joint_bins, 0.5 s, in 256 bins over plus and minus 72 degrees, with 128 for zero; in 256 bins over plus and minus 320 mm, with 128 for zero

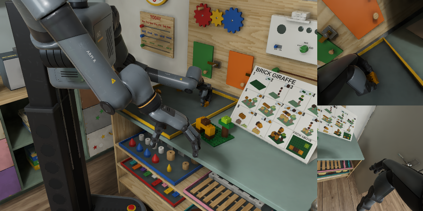R joints 1 147 -42 144 -17 -12 145, 395 -315 986, 0 0 -100, 100 0 0, 96, tips 17 -13 122, 29 106 123, 6 107 125, -18 107 121. L joints 1 32 -13 84 -6 -66 78, 516 470 725, 1 0 -100, -52 -85 -1, 25, tips 16 -24 123, 25 -65 125, 6 -66 124, -13 -40 60. Torso joints 680. Base. Camera 438 -987 1464, -11 88 -47, 99 12 -1

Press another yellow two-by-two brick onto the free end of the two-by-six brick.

128 128 128 128 128 128 128 255 128 128 128 128 128 128 128 128 128 128 128 128 126 131 130 144 131 115 124 28 128 128 128 128 128 128 128 128 128 128 128 127 128 128 128 128
